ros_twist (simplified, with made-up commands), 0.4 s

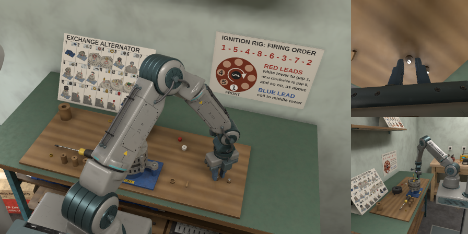R 466 -287 37, 0 0 -100, 64 -77 -1, 22. Base. Camera -416 -314 1087, 73 17 -67, 26 -96 4

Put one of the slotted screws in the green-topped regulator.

twist: {linear: {x: 0.000, y: 0.000, z: 0.000}, angular: {x: -0.01, y: 0.00, z: 0.00}}
gripper: {position: 0.000}
cmd_vel: {linear: {x: 0.000, y: 0.000}, angular: {z: 0.000}}
